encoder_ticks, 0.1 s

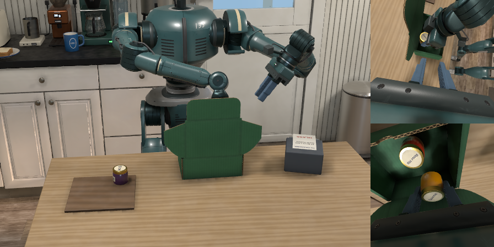R joints 91 -3 -103 67 -109 71 -104, 568 75 955, 42 0 -91, 0 100 0, 47. L joints 70 39 -39 79 96 -103 -52, 532 203 1110, 0 -58 -82, -100 -1 0, 28. Torso joints 426. Base. Camera 1940 -184 1655, -91 9 -41, 11 99 -1
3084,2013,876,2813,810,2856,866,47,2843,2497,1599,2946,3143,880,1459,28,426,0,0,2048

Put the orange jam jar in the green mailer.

3043,2003,848,2795,779,2820,882,36,2843,2498,1600,2946,3144,880,1460,28,426,0,0,2048
